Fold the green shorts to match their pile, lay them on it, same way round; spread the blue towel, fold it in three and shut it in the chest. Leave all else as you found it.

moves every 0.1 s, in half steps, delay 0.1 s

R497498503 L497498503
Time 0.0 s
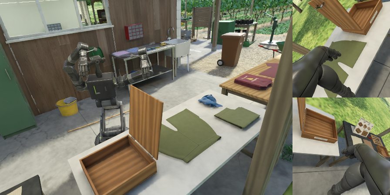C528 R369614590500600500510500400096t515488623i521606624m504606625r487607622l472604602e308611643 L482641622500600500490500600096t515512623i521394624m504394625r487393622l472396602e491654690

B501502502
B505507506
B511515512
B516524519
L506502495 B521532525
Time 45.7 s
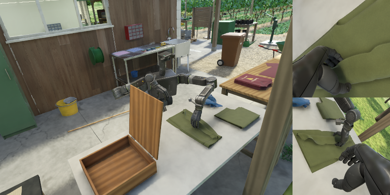C528 R520682583500600500595500468050t515514624i521579625m504579625r487580622l473582609e424664590 L591737562532593519572463559060t515491624i521416626m504416625r487415622l472413609e639674628

L513498510
L512498508i500501499
hold
hold
hold
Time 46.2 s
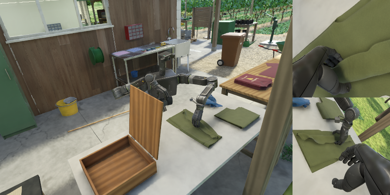C528 R520682583500600500595500468050t515514624i521579625m504579625r487580622l473582609e424664590 L593737563532593519572463559060t515491624i521416625m504416625r487415622l472413609e640674629

L498500501t500497500i500504500m500503500r500503500l500502500
L497500500t500495500i500506500m500505500r500505500l500505500
L497500500t500495500m500505500r500505500
L497500500t500495500i500505500m500505500r500505500l500504500
L497500500t500496500i500505500m500505500r500505500l500504500
L496500498t500496500m500505500r500505500l500504500
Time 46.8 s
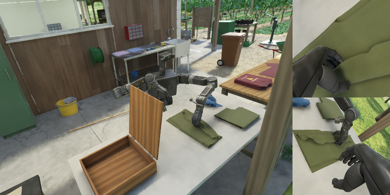C528 R520682583500600500595500468050t515514624i521579625m504579625r487580622l473582609e424664590 L593737563532593519572463559046t515484624i521424625m504423625r487422622l472420609e640674629

L496500498t500496500i500504500m500505500r500505500l500504500
Lt500496500i500504500m500505500r500505500l500504500
L497500500t500496500i500504500m500505500r500505500l500504500
L497502500t500496500i500504500m500505500r500505500l500505500
L494502500t500496500i500504500m500505500r500505500l500505500
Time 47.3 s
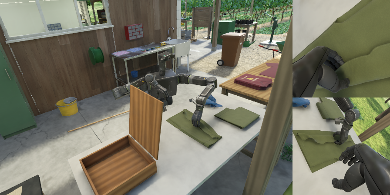C528 R520682583500600500595500468050t515514624i521579625m504579625r487580622l473582609e424664590 L592738562532593519572463559033t515478624i521430625m504431625r487430622l472427609e639675628

Lt500496500i500504500m500505500r500505500l500505500
L497500500t500496500i500504500m500505500r500506500l500505500
L497500500t500496500i500504500m500505500r500506500l500505500
L497500500t500495500i500504500m500505500r500506500l500505500
L497500500t500495500i500504500m500505500r500506500l500506500
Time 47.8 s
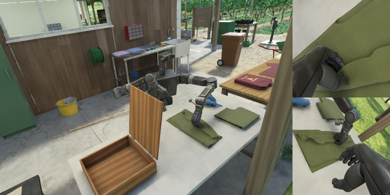C528 R520682583500600500595500468050t515514624i521579625m504579625r487580622l473582609e424664590 L591739561532593519572463559018t515471624i521437625m504440625r487439622l472436609e638675627

L497500500t500495500i500504500m500505500r500506500l500506500
L497500500t500495500i500505500m500505500r500506500l500506500
L497500500t500495500i500505500m500505500r500506500l500506500
L497500500t500495500i500505500m500505500r500506500l501506500
L496500498t500495500i500505500m500505500r500506499l501506500
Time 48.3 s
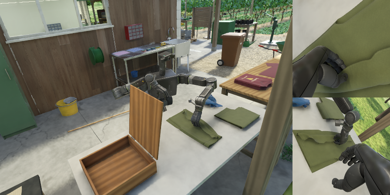C528 R520682583500600500595500468050t515514624i521579625m504579625r487580622l473582609e424664590 L590739561532593519572463559005t515465624i521444625m504447626r487448622l472444610e638675627

Lt500495500i500505500m500506500r500505499l500506500
L497500500t500495500i500505500m500506500l500505500
Lt500494499i500506499
Lt500492499i500506498
Lt500491497m500503498
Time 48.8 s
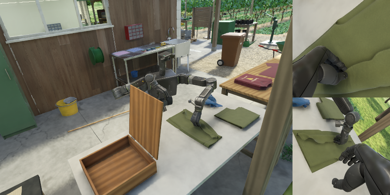C528 R520682583500600500595500468050t515514624i521579625m504579625r487580622l473582609e424664590 L590739560532593519572463559000t515462626i522448626m504451627r487453621l472451610e637676626

Lt501480492i499511496m501507496
Lt503470486i498517493m501510494
Lt503467484i497519491
hold
hold
hold
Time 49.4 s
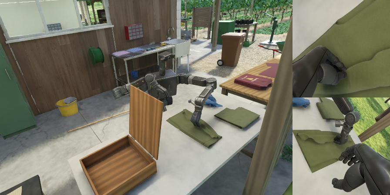C528 R520682583500600500595500468050t515514624i521579625m504579625r487580622l473582609e424664590 L590739560532593519572463559000t515460625i521448626m502453626r487453621l472451610e637676626

hold
L504486505497502503500i497519492
L507474508495502507500
L511464509492502509500
L513464512491500511500t503469485
L515466511489500512500
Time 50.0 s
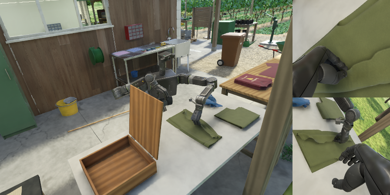C528 R520682583500600500595500468050t515514624i521579625m504579625r487580622l473582609e424664590 L591735561529594516574468559000t516459624i524448626m502453626r487453621l472451610e641675630

L516470513490502513500e528492536
L517474514490502513500e528498536
L520478517490502513500i495519491e531500542
L523482520489500515500e533512545
L525484520487500516500
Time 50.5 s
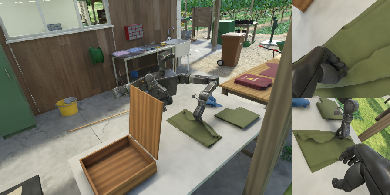C528 R520682583500600500595500468050t515514624i521579625m504579625r487580622l473582609e424663590 L594729564519598508577480561000t515458624i523448626m502453626r487453621l472451610e648675639

L527488522487500516500
L528488521487502516500
L527490522489502518500
L527494522487502519500
L527498522486500517500
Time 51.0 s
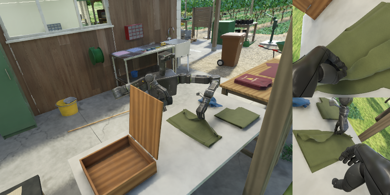C528 R520682583500600500595500468050t515514624i521579625m504579625r487580622l473582609e424663590 L600727568505600498579497561000t515458624i522447626m502452626r487453621l472451610e655679651

L527502522486500517500
L525504520487502516500
L524506519487502516500
L521506519487502516500
L521508519487500516500
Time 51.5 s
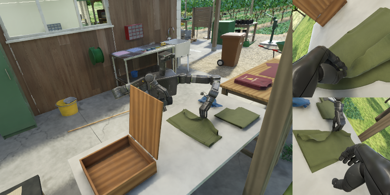C528 R520682583500600500595500468050t515514624i521579625m504579625r487580622l473582609e424663590 L606728572492599487579514560000t515458624i522447626m502452626r487453621l472451610e659684663

L520508517487500516500
L517510514489500515500
L516512513489502515500
L515514511490502513500
L513514512490500513500
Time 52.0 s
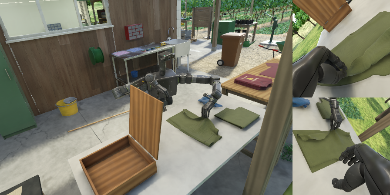C528 R520682583500600500595500468050t515514624i521579625m504579625r487580622l473582609e424663590 L610731575479595478577530557000t515458624i522447626m502452626r487453621l472451610e661689672

L512514511491500511500
L511514509491500511500
L509512508492500509500
L505508506
hold
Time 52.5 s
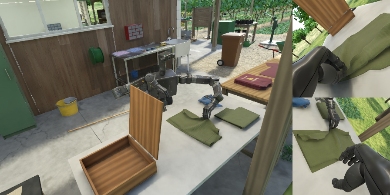C528 R520682583500600500595500468050t515514624i521579625m504579625r487580622l473582609e424663590 L612734577471591472574540554000t515458624i522447626m502452626r487453621l472451610e661692676

hold
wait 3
L494498502
hold
hold
hold
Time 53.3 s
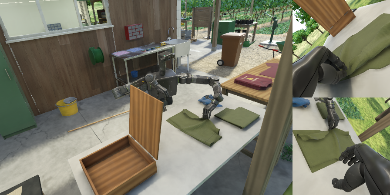C528 R520682583500600500595500468050t515514624i521579625m504579625r487580622l473582609e424663590 L612735577471591471573541554000t515458624i522447626m502452626r487453621l472451610e661692676

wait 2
R510504505500496497500t500496500i500504500m500504500r500504500l500504500
R521510509499492496500t500493500i500507500m500508500r500508500l500505500
R532514512500488494500
R534516513500486494500i500504500
R536518514499484493500l500501500
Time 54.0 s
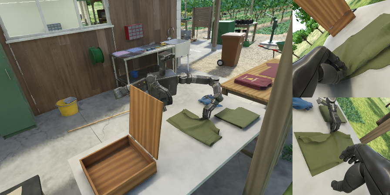C528 R525685584502600500597498474063t515508624i521586625m504587625r487587622l472587609e427665587 L612735577471591471574540554000t515458624i522447626m502452626r487453621l472451610e661692676

R537522516499484493500l500502500
R540524519499484490500
R541526517501482492500l500501500
R541528517499480490500
R543530516499480490500
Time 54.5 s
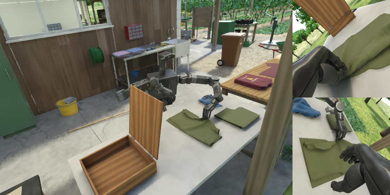C528 R535691588509600501599491488065t515507624i521587625m504587625r487587622l472589609e433669583 L612735577471591471574541554000t515458624i522447626m502452626r487453621l472451610e661692676

R544532520499480490500
R541534520499480490500
R542536522499478490500e525526484
R541538520501478489500e527528485
R539540521501478489500
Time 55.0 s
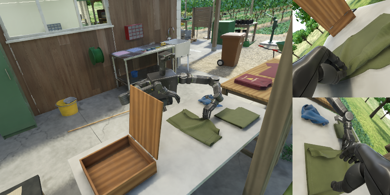C528 R546699592516599503599484505065t515507624i521587625m504587625r487587622l472589609e439675579 L612735577471591471574541554000t515458624i522447626m502452626r487453621l472451610e661692676

R538542520498478489500
R537542521498476489500
R537542521498476489500
R534544521501478489500
R531546521501478489500
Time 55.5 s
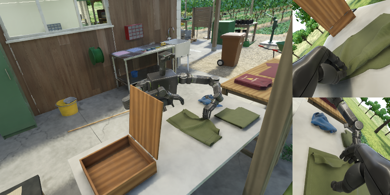C528 R555709597524597506594475523065t515507624i521587625m504587625r487587622l472589609e446684576 L612735577471591471573541554000t515458624i522447626m502452626r487453621l472451610e661692676

R528548521504480489500
R525548520504480489500
R523550520504480489500
R520550520504480489500
R520548520505480490500e521544503
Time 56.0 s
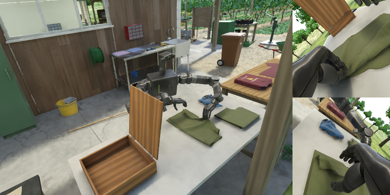C528 R562721602531594513586467538065t515507624i521587625m504587625r487587622l472589609e451697576 L612735577471591471573541554000t515458624i522447626m502452626r487453621l472451610e661692676

R520546520503482492500
R521542519503484492500
R521540519502484493500
R523534517503488495500
R521530519502490496500
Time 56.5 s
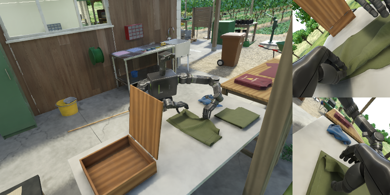C528 R568731606534592521578461548065t515507624i521587625m504587625r487587622l472589609e457706577 L612735577471591471573541554000t515458624i522447626m502452626r487453621l472451610e661692676

R521526519500492497500
R520522517500494497500
R512512511
hold
R498498501500500500500
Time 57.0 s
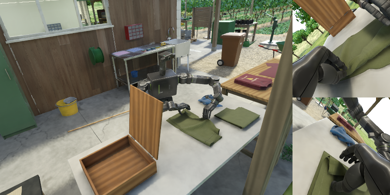C528 R572736609534591523576459551065t515507624i521587625m504587625r487587622l472589609e462710577 L612735577471591471573541554000t515458624i522447626m502452626r487453621l472451610e661692676

R497498500
hold
R500498503
R507498508
R512498511
R516496513
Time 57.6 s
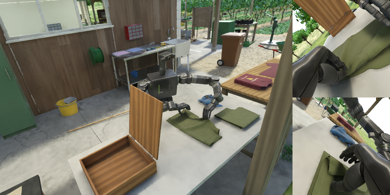C528 R573736610534591523576459551065t515507624i521587625m504587625r487587622l472589609e463710577 L612735577471591471573541554000t515458624i522447626m502452626r487453621l472451610e661692676

R517496514
R518498518
R520498520500498500500
R521498521
R523496520e529492497
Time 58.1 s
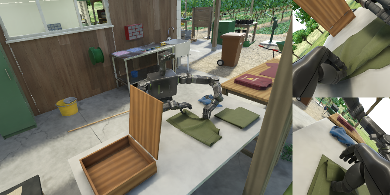C528 R577736613534591523576459551065t515507624i521587625m504587625r487587622l472589609e469710577 L612735577471591471573541554000t515458624i522447626m502452626r487453621l472451610e661692676

R521496521
R521494521
R522492523
R522488523
R522486523
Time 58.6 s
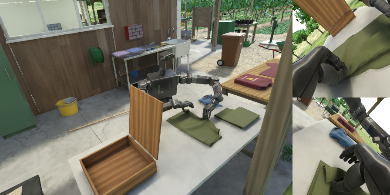C528 R583735618534591523576459551065t515507624i521587625m504587625r487587622l472589609e475708576 L612735577471591471573541554000t515458624i522447626m502452626r487453621l472451610e661692676

R521488524
R521490524
R521494524
R520496523
R518498524
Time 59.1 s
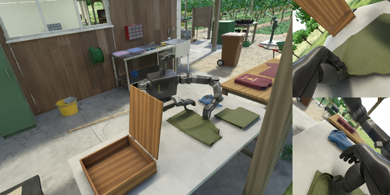C528 R589733623534591523576459551065t515507624i521587625m504587625r487587622l472589609e482707576 L612735577471591471573541554000t515458624i522447626m502452626r487453621l472451610e661692676

R517498523
R515498521
R516498518e524492500
R516498518
R513500518
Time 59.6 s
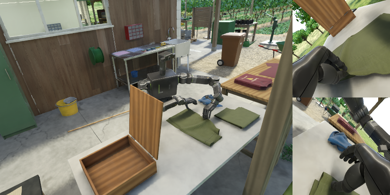C528 R593733628534591523576459551065t515507624i521587625m504587625r487587622l472589609e487706576 L612735577471591471573541554000t515458624i522447626m502452626r487453621l472451610e661692676

R509500513
hold
hold
hold
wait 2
R496496501
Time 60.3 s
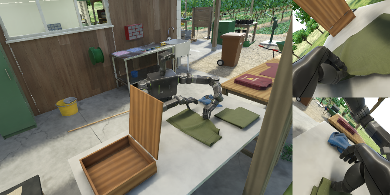C528 R595734630534591523576459551065t515507624i521587625m504587625r487587622l472589609e489706577 L612735577471591471573541554000t515458624i522447626m502452626r487453621l472451610e661692676

R494496500
hold
hold
hold
R500482503498502501500 Li497520491
R500466503497504503500 Lt502482492i498511496m502501498r500494501l499495501
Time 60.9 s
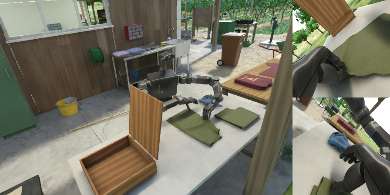C528 R594733630534591523576460551065t515507624i521587625m504587625r487587622l472589609e489706576 L612735577471591471573541554000t515458624i522447626m502452626r487453621l472451610e661692676

R500450506495506504500 Lt501505499i499493500m501486500r499483502l498483501
R498450504497508505500 Lt500522501i499481499m501480500r498475500l499475500
R494448502498512507500 Lt500525500i499480499m501478499r500481500l501479499
R490448495497516508500 L500496503t500519501i500486499r502490499l502490499
R481444490497518508500 L510494512500500497500t500506500i500494500r502495499l501495499
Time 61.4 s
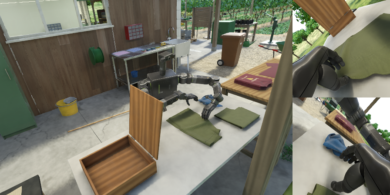C528 R594722630531594518582465546065t515507624i521587625m504587625r487587622l472589609e491696574 L612735577471591471573541554038t515480624i521427626m504428625r487427622l472425610e661692676

R471444485495520510500 L524490522i500498500m500498500
R461444479496522511500e474440488 L533486527502500496500e505482527
R454444474496522511500e464438489 L533482527505498496500
R444444466496524511500 L533476520506494495500
R439446463496524511500 L530472514508488491500
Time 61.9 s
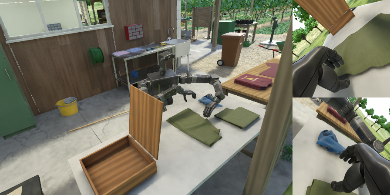C528 R585709624525596510591473531065t515507624i521587625m504587625r487587622l472589609e484683572 L619732582474593473574537556040t515481625i521425626m504426625r488425621l472423609e662688682

R435452461496524511500 L526464509509484489500
R434456459496524511500 L525456508509480489500
R436460460496524511500 L524448506511480491500
R439464460496524511500 L520444504511478488500
R441466461498522510500 L513442502511478488500
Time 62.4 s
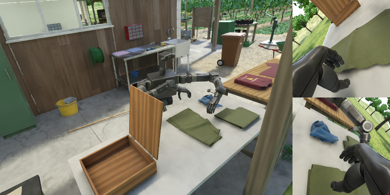C528 R571699614518598503597482513065t515507624i521587625m504587625r487587622l472589609e470673572 L626722583485596477567526569040t515481625i521425626m504426625r488425621l472423609e662684685

R441470461501522510500 L506442500512476490500
R439470460501520510500e440472510 L500444497510476494500
R439472460499520508500 L496446493510474494500
R438474458499520508500 L495446488509474495500
R439476460501520507500 L494444484509474495500
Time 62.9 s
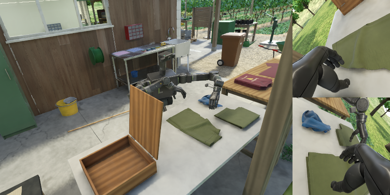C528 R556693604511599500599489496065t515507624i521587625m504587625r487587622l472589609e456667574 L627710582495599484553516583040t515481625i521425626m504426625r488425621l472423609e662680683

R439476457501518507500 L496446480510474497500
R441478459501518507500 L496448474510474497500
R444482459501518507500 L497450471509476495500e495472457
R444484459501518507500 L495450470507476496500
R443486462500516506500 L495452470507478496500
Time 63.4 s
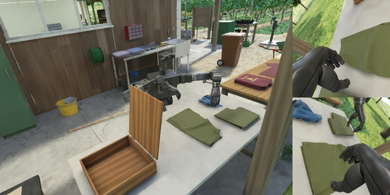C528 R543689594506600500598495481065t515507624i521587625m504587625r487587622l472589609e444666578 L627698577501600491535508593040t515481625i521425626m504426625r488425621l472423609e661674673

R445488463500514506500 L495456470507478496500
R450492466500514506500e457496521 L495458470507480496500
R453494467500514506500 L494460471507482496500
R458494470500512506500 L492464472505484496500
R462496474501510504500 L493470477505486496500
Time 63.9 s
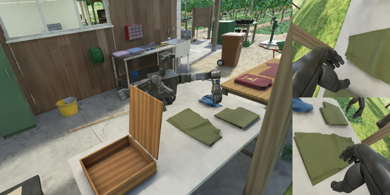C528 R532687586501600500596499470065t515507624i521587625m504587625r487587622l472589609e434666583 L626689570504600498520502598040t515481625i521425626m504426625r488425621l472423609e658668662

R474496482500508503500 L495480485
L498490494
hold
hold
hold
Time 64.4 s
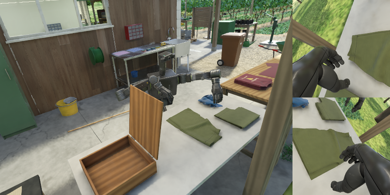C528 R528687583500600500594500467065t515507624i521587625m504587625r487587622l472589609e432666584 L626687568505600499516500599040t515481625i521425626m504426625r488425621l472423609e657667659

hold
hold
R500500503
hold
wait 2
B501499500
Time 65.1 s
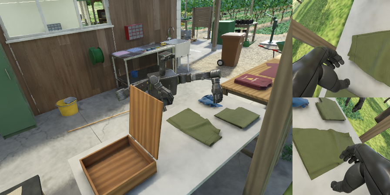C528 R529687583500600500594500467065t515507624i521587625m504587625r487587622l472589609e432666584 L626687568505600499516500599040t515481625i521425626m504426625r488425621l472423609e657667659

B506493500
B516482500
B527470500
B535462501
B538459501
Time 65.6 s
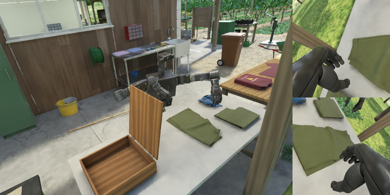C528 R521687572500600499594500467065t515507624i521587625m504587625r487587622l472589609e424666572 L619687556505600499516501599040t515481625i521425626m504426625r488425621l472423609e649667646

B535462500
B528469500
B517481500
hold
hold
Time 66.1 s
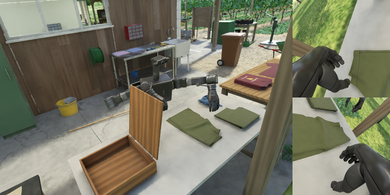C528 R511687555500600500594500467065t515507624i521587625m504587625r487587622l472589609e416666556 L609687539506600499516500599040t515481625i521425626m504426625r488425621l472423609e640667632

hold
hold
hold
hold
hold
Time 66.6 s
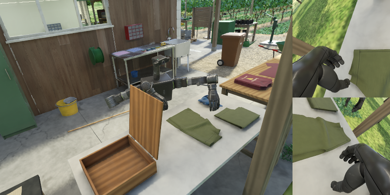C528 R512687556500600500594500467065t515507624i521587625m504587625r487587622l472589609e416666557 L610687540505600499516500599040t515481625i521425626m504426625r488425621l472423609e641667632

hold
hold
hold
hold
L498502491500494500500t500501500m500499501
L497506484501490502500t500506500i500494500m500493501r500494500l501494500
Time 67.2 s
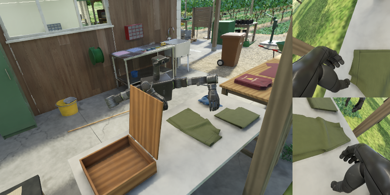C528 R512687556500600500594500467065t515507624i521587625m504587625r487587622l472589609e416666557 L610687540505600499516500599041t515481625i521425626m504426625r488425621l472423609e640667632

L498512476501486502500t500509500i500491500m500491500r500491500l501492500
L498516473504482502500
L498520470504480502500l500497500
L497522469504480502500
L498526467503478503500
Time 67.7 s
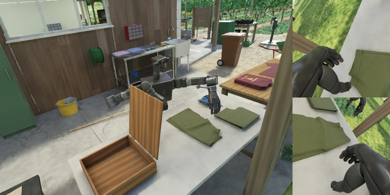C528 R512687556500600500594500467065t515507624i521587625m504587625r487587622l472589609e416666557 L610691534504600502503498600058t515490625i521417626m504417625r488416621l473415609e638667625

L497530466503476503500
L498534467503476503500
L498536467504476502500
L498540467504474502500
L498542467504474502500
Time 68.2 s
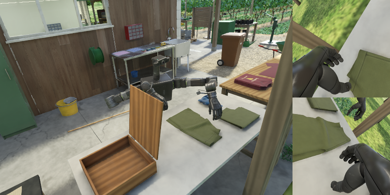C528 R512687556500600500594500467065t515507624i521587625m504587625r487587622l472589609e416666557 L609699526500600506484495599058t515490625i521417626m504417625r488416621l473415609e634668618

L498546470504474502500e482508470
L499546472504474502500e480504467
L499548472503474503500
L501546473503474503500
L500550476503476503500
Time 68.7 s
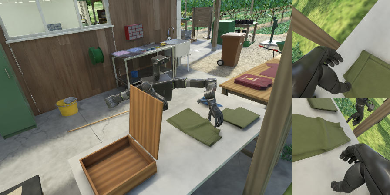C528 R512687556500600500594500467065t515507624i521587625m504587625r487587622l472589609e416666557 L609710519497600509464491593058t515490625i521417626m504417625r488416621l473415609e630670610

L502550477504480502500
L499552480505484503500
L500552482505486503500
L500552484505488503500
L501550486504488502500
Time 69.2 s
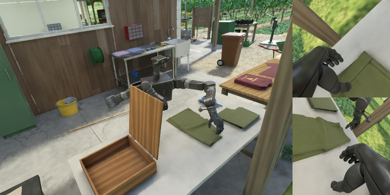C528 R512687556500600500594500467065t515507624i521587625m504587625r487587622l472589609e416666557 L609723513492599512451486586058t515490625i521417626m504417625r488416621l473415609e626676604

L501546489504490502500
L501540492503492500500
L502524496501494502500
L500510500
L498498501500500500500
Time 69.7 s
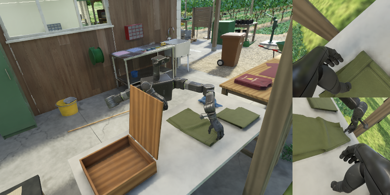C528 R512687556500600500594500467065t515507624i521587625m504587625r487587622l472589609e416666557 L610732511490598514445483582058t515490625i521417626m504417625r488416621l473415609e623679601

hold
hold
L500502503
L500510503497500500500
L500516503496500498500e503502503
